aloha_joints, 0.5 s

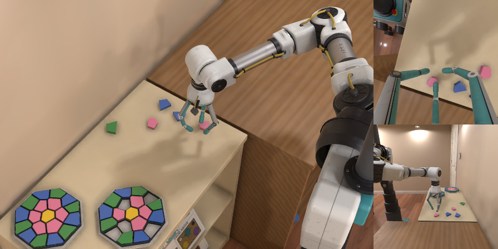R joints 62 67 -79 119 72 -81 71, 479 -330 40, 0 0 -100, 95 -31 -1, 39, tips 0 -26 199, 23 13 199, -22 13 199. Torso joints 353. Base. Camera 54 676 1418, 26 -57 -78, -90 -43 1
[1.090, 1.173, -1.384, 2.084, 1.254, -1.416, 1.234, 0.22, 0.000, -0.026, 0.199, 0.023, 0.013, 0.199, -0.022, 0.013, 0.199, 0.353, 0.000, 0.000, 0.000]

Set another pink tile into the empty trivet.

[1.067, 1.224, -1.381, 2.043, 1.260, -1.373, 1.140, 0.22, 0.000, -0.025, 0.199, 0.023, 0.013, 0.199, -0.022, 0.013, 0.199, 0.353, 0.000, 0.000, 0.000]
